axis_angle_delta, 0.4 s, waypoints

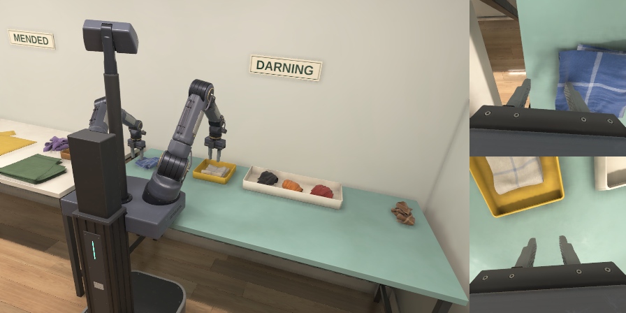R 473 -245 183, 0 0 -100, -17 -98 0, 41. L 603 339 28, 0 0 -100, -13 -99 0, 60. Base. Camera -972 -731 861, 89 23 -40, 28 -96 8

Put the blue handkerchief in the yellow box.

left position: -0.3 -1.0 4.8; rotation: -0.12 0.12 -0.99 0.2; gripper: 3.7
base: 0.0 0.0 0.0
